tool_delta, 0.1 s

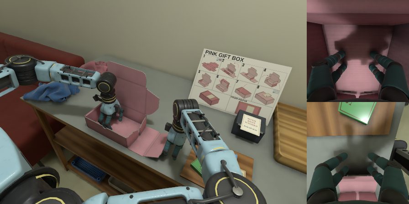R 112 578 415, -4 100 2, -49 0 -87, 45, tips 19 -31 131, 19 30 131, -19 31 131, -19 -31 131. L -164 596 572, 0 100 0, 49 0 87, 54, tips 18 35 130, 19 -36 131, -19 -36 131, -19 36 131. Base. Camera 614, 3 63 78, 100 -5 0

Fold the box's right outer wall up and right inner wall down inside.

R476500493500489500501t500500500i500500500m500500500r500500500 L500500509500500500499t500500500i500500500m500501500r500500501 B500500500
